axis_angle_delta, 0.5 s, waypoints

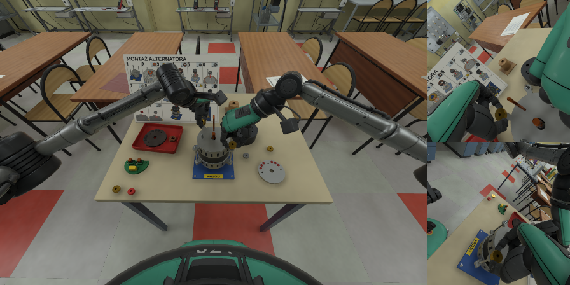R 396 -59 991, 0 0 -100, 1 100 0, 10, tips 16 29 124, 15 64 126, 7 44 64, -10 43 56, -22 42 51. L 500 37 992, -1 0 -100, -94 33 1, 9, tips 15 -29 124, 15 -62 125, 6 -45 63, -10 -43 56, -22 -41 51. Base. Head 0 48. Camera 103 0 1366, 63 0 -78, 0 -100 0

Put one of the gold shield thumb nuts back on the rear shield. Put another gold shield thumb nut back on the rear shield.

right position: 0.0 0.0 -0.4; gripper: 0.0; thumb: 0.0 0.7 -0.1; index: 0.1 -0.7 -0.2; middle: 0.0 0.0 0.0; ring: 0.0 0.0 0.0; little: 0.0 0.0 0.0
left position: 0.0 0.0 -0.4; gripper: 0.0; thumb: 0.2 -1.6 -0.5; index: 0.2 1.5 -0.5; middle: 0.0 0.0 0.0; ring: 0.0 0.0 0.0; little: 0.1 0.1 0.0
base: 0.0 0.0 0.0
